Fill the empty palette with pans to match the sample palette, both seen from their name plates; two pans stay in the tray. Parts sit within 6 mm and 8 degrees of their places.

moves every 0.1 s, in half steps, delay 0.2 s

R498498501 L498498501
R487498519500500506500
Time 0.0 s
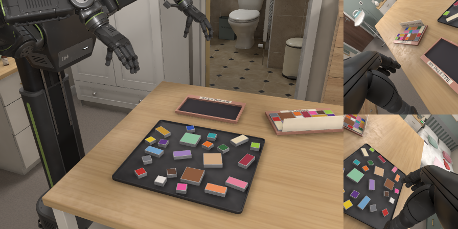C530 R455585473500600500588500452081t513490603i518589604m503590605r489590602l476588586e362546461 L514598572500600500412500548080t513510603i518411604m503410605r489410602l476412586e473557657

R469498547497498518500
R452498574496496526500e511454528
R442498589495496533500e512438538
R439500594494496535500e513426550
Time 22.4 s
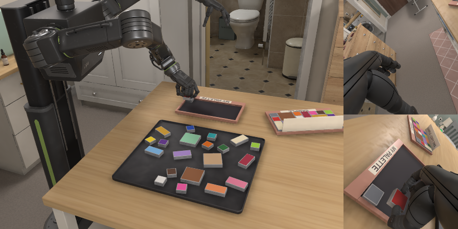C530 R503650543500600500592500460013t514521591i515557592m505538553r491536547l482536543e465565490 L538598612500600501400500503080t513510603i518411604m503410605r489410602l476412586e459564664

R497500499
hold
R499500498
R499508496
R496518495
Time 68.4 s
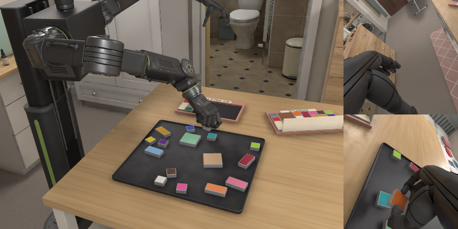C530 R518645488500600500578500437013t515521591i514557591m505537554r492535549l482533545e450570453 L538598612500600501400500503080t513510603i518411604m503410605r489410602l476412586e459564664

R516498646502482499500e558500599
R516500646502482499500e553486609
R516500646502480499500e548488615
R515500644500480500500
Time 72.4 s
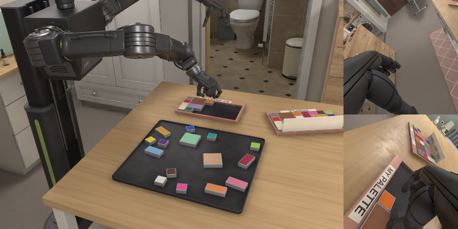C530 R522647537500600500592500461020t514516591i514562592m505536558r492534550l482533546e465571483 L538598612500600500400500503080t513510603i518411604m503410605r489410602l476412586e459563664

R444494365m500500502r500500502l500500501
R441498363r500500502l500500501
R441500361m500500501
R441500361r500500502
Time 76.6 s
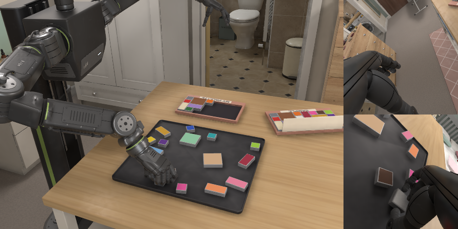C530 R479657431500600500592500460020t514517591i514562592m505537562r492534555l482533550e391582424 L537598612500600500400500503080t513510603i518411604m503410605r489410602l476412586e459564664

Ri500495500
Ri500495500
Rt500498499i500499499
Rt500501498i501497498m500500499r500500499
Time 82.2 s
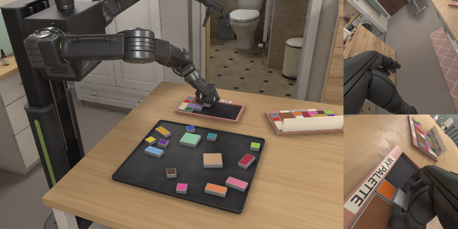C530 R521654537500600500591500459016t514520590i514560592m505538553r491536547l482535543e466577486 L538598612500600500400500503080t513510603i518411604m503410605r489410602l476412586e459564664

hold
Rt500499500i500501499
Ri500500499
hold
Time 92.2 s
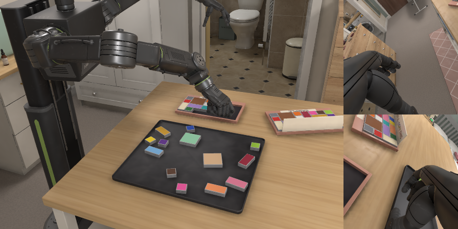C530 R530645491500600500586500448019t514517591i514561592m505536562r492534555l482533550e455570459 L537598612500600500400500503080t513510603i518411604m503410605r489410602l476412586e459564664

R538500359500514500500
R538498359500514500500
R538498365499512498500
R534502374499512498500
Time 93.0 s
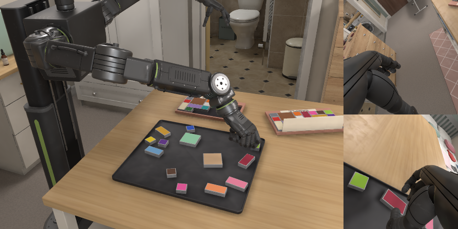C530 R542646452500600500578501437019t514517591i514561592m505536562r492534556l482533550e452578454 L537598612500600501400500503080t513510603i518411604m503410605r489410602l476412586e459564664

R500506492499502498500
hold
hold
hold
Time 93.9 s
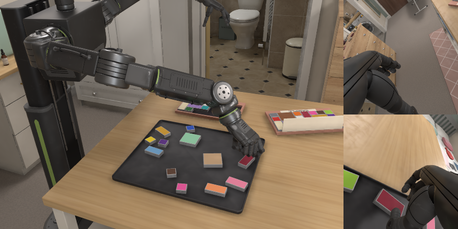C530 R543652449500600500577500436019t514517591i514561592m505536562r492534556l482533550e454583456 L537598612500600500400500503080t513510603i518411604m503410605r489410602l476412586e459564664

R498518501
hold
hold
Ri500501500
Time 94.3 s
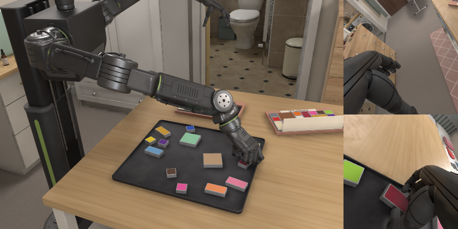C530 R543657449500600500577500436019t514517591i514561592m505536562r492534556l482533550e454585457 L537598612500600500400500503080t513510603i518411604m503410605r489410602l476412586e459564664

Rt500503500i500497500
Rt500505500i500495500
hold
Rt500503500i500495500
Rt500499499i500498499
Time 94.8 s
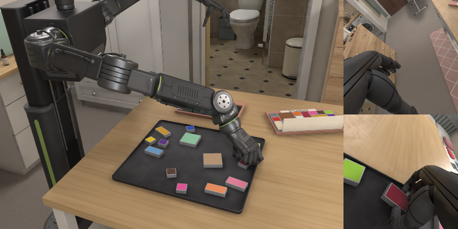C530 R543657449500600500577500436014t514520591i514558592m505536562r492534556l482533550e454585457 L538598612500600500400500503080t513510603i518411604m503410605r489410602l476412586e459564664

Rt500502498i501496498m500500499r500500498l501500499
Rt500505498i501494497m500500497l501500498
Rt501506498r500500497
R497498499t501507498i501493498m500500497l501500498
R497488499m500500497r500500498l500500498
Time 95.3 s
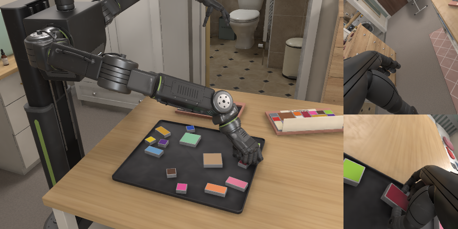C530 R543657449500600500577500436013t514521590i514557591m505537560r492534554l482533548e454585457 L537598612500600500400500503080t513510603i518411604m503410605r489410602l476412586e459564664

R497474499r500500498l500500498
R497456509m500500497r500500498l500500498
R494444527500498500500
R489442560500494500500m500500498r500500498l500501498
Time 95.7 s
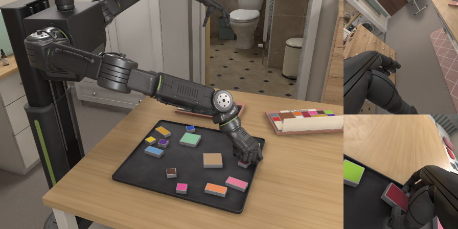C530 R543655449500600500577500436013t514521590i514557592m505537557r492534551l482533546e454583456 L538598612500600500400500503080t513510603i518411604m503410605r489410602l476412586e459564664

R483448593500490500500m500500498r500500498
R478464620500488500500
R475480637503488501500e514464525
R474492646503488501500t500506498m500501499r500501499l500501499
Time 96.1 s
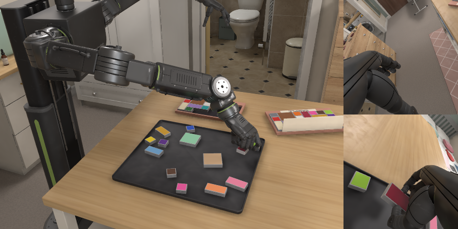C530 R542646459501600499579499439013t514521590i514557592m505537554r492534549l482534544e453576455 L537598612500600501400500503080t513510603i518411604m503410605r489410602l476412586e459564664

R474498653501488502500
R474498653500488500500
R474498653500486500500
R474498653502486499500i501492497r500501499
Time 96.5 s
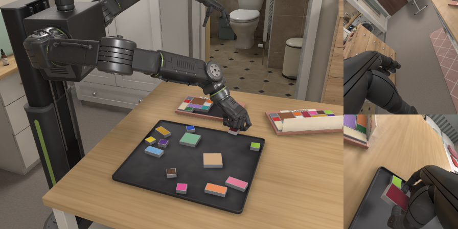C530 R538645482500600500583500444013t514521590i514557592m505538553r492534548l482535543e457572462 L538598612500600501400500503080t513510603i518411604m503410605r489410602l476412586e459564664

R474500653502486499500
R474500653503488501500
R473500651501488502500
R473504644500488500500
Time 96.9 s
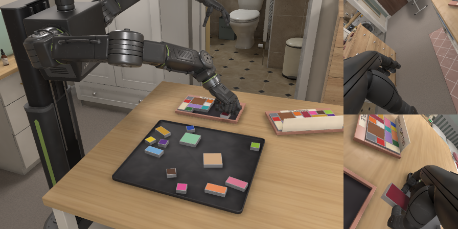C530 R534645506501600500587499450013t514521591i514557592m505538553r492535547l482535543e462572472 L538598612500600501400500503080t513510603i518411604m503410605r489410602l476412586e459564664

R476512631500488500500
R479524603502488499500
R484534572502490499500
R491530540
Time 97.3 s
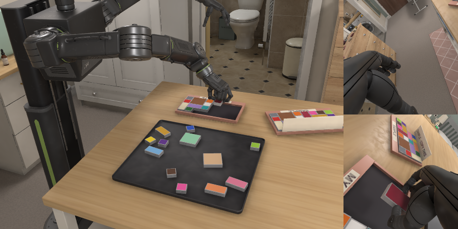C530 R531646528500600500590500456013t514521591i514557592m505538553r492535547l482535543e466573484 L538598612500600501400500503080t513510603i518411604m503410605r489410602l476412586e459564664

hold
hold
hold
hold
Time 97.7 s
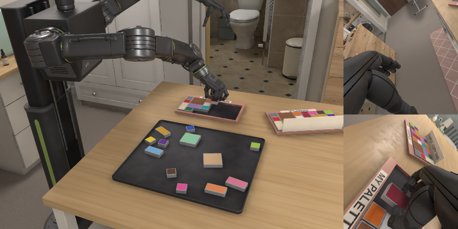C530 R530650536500600500591500459013t514521591i514557592m505538553r492535547l482535543e467576488 L538598612500600501400500503080t513510603i518411604m503410605r489410602l476412586e459564664

R497508497500498500500
R497518497
R497522497
R496520499500498500500
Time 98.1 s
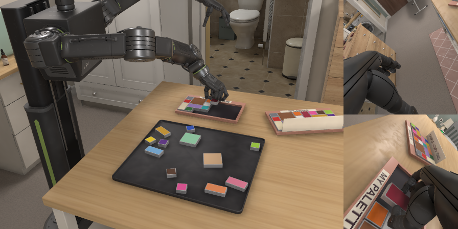C530 R530651536500600500591500460013t514521591i514557592m505538553r492535547l482535543e467577488 L537598612500600500400500503080t513510603i518411604m503410605r489410602l476412586e459564664

R494514502
R493508504
R493504504
Rt500504499i501494498r500501500
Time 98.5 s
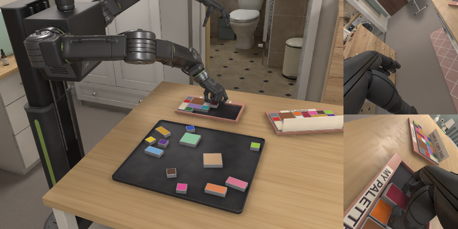C530 R529654536500600500592500460013t514521591i514557592m505538553r492535547l482535543e467578488 L538598612500600500400500503080t513510603i518411604m503410605r489410602l476412586e459564664

Rt500501499i500498499r500501500
Rt500499500i500501500r500499500
Rt500498500r500499500
R497500499t500497501i500501500
Rt500497501i500501500
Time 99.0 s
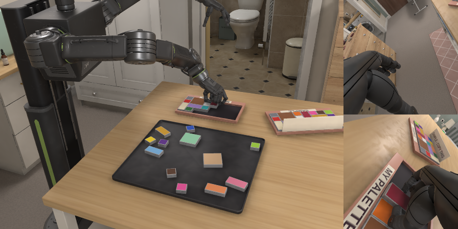C530 R529654536500600500592500460014t514521590i514559592m505538553r492535547l482535543e467579489 L538598612500600500400500503080t513510603i518411604m503410605r489410602l476412586e459564664

Rt500497500i500502499
Rt500496500
Ri500501500
hold
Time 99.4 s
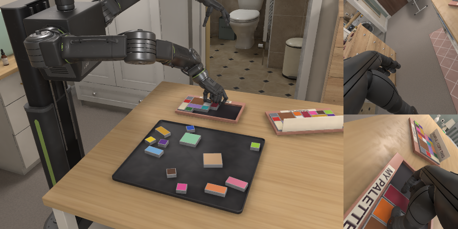C530 R529655536500600500592500460018t514518590i514560591m505538553r492535547l482535543e467579489 L537598612500600500400500503080t513510603i518411604m503410605r489410602l476412586e459564664

hold
R497490499
R497478497
R494460487t500500501m500500501r500500501l500500501
R489448470500498500500t500501501m500499505r500498502l501498502
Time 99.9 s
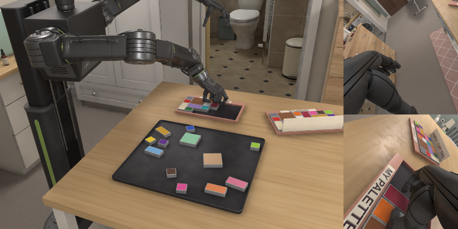C530 R529654536500600500592500460021t514516590i514561592m505538553r492535547l482535543e467578488 L538598612500600500400500503080t513510603i518411604m503410605r489410602l476412586e459564664

R479450439500496500500t500502500m500500505r500499505l500498505
R472458410500494500500t500501500i500501500m500500505l500499503
R463474386500494500500m500500505r500500503l500500502e462460399
R458486371500492500500r500500502l500500501e451466388
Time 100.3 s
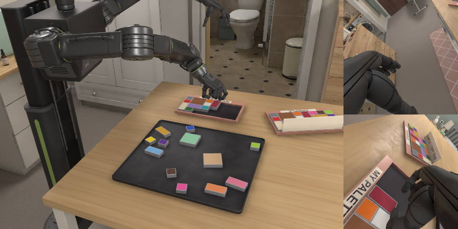C530 R527646529500600500592500462019t514517591i514561592m505537558r492534552l482533547e464572480 L538598612500600500400500503080t513510603i518411604m503410605r489410602l476412586e459564664

R455494361500492500500l500500501e441474384
R454498357501492502500m500500501r500500502l500500501e434482387
R454500357501492502500r500500502l501500502e427486391
R453500360501492502500
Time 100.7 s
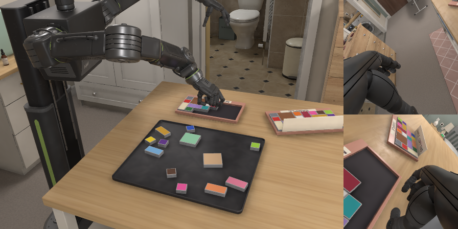C530 R521645508501600500594499466020t514517591i514562592m505537562r492534554l482533548e456567462 L537598612500600500400500503080t513510603i518411604m503410605r489410602l476412586e459564664

R453500360501492502500e412508397
R453500360498492501500l500500501e402516400
R454500359500492500500e393530403
R454500357500492500500e390532415
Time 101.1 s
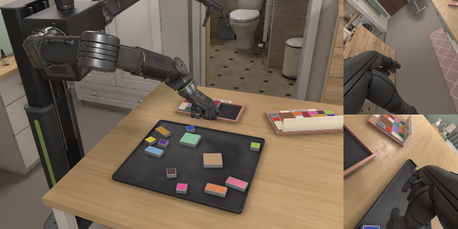C530 R514644486500600500595500470020t514517591i514562592m505537562r492534555l483533550e442567445 L537598612500600500400500503080t513510603i518411604m503410605r489410602l476412586e459564664

R454500357500494500500
R452502358498494501500e391528437
R453500360498492501500e392528448
R454502359500492500500
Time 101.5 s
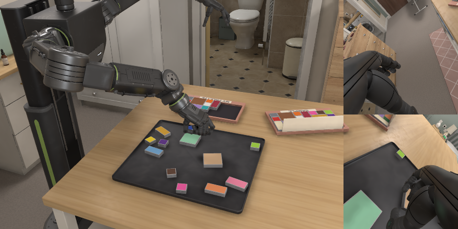C530 R507644464501600500597500474020t514517591i514562592m505537562r492534555l482533550e425572432 L537598612500600500400500503080t513510603i518411604m503410605r489410602l476412586e459564664

R454500357500492500500
R454500359500492500500
R456500365500492500500
R459504374500492500500
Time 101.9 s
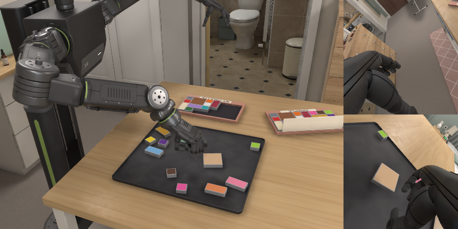C530 R500645442500600500598500479020t514517591i514562592m505537562r492534555l482533550e409576426 L537598612500600500400500503080t513510603i518411604m503410605r489410602l476412586e459564664

R469514399
R476524424498496501500
R486522454
R491516478498498501500
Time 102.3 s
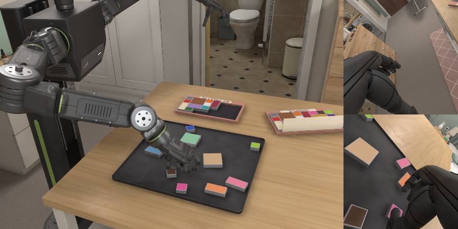C530 R495646425500600501598500482020t514517591i514562592m505537562r492534555l482533550e401578424 L537598612500600500400500503080t513510603i518411604m503410605r489410602l476412586e459564664

R497506490
hold
hold
hold
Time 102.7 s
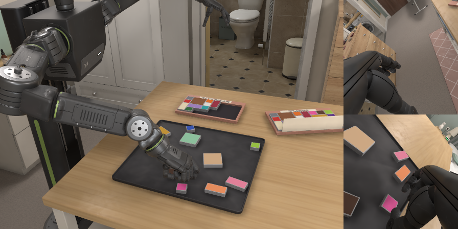C530 R494648423500600500599500483020t514517591i514562592m505537562r492534555l482533550e401578424 L537598612500600500400500503080t513510603i518411604m503410605r489410602l476412586e459564664

hold
hold
hold
R498502501
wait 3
R501522497
R501540497
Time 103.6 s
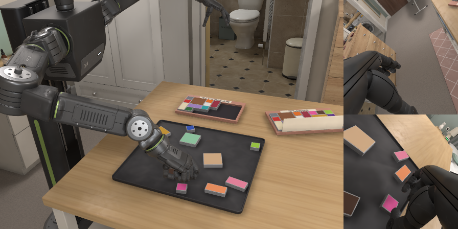C530 R494648423500600500599500483020t514517591i514562592m505537562r492534555l482533550e401578424 L537598612500600500400500503080t513510603i518411604m503410605r489410602l476412586e459564664

R501548497
R499542498
R499530498
R497518499
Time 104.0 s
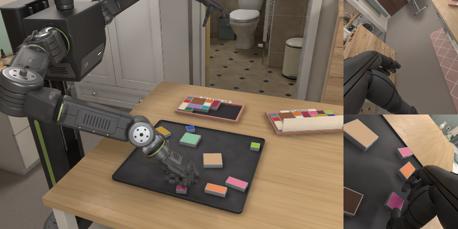C530 R494654423500600500599500483020t514517591i514562592m505537562r492534555l482533550e403580425 L537598612500600500400500503080t513510603i518411604m503410605r489410602l476412586e459564664

hold
hold
R499502498
Rt500503500i500497500
